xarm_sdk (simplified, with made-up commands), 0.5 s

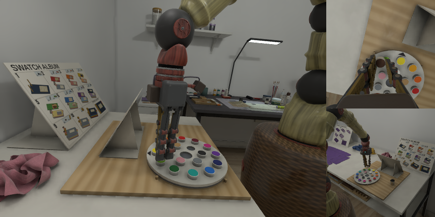R 457 367 87, 1 1 -100, 70 -72 0, 26. Base. Camera 334 701 299, 35 -89 -28, -92 -38 8
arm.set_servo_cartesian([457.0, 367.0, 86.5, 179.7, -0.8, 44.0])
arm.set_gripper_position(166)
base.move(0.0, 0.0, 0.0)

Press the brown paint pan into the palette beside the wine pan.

arm.set_servo_cartesian([415.9, 250.9, 84.8, 179.9, -0.2, 46.9])
arm.set_gripper_position(109)
